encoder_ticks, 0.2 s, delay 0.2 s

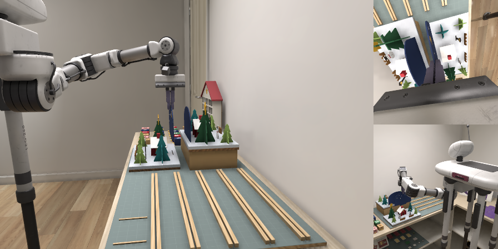R joints -84 103 77 107 74 99 64, 644 221 230, 0 0 -100, -100 0 0, 2. Torso joints 641. Base. Camera 571 -772 334, 13 98 -17, 99 -14 -1
1091,3216,2920,3267,2888,3169,2782,2,641,0,0,2048

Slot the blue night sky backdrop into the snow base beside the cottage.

1074,3175,2973,3217,2953,3144,2864,0,641,0,0,2048
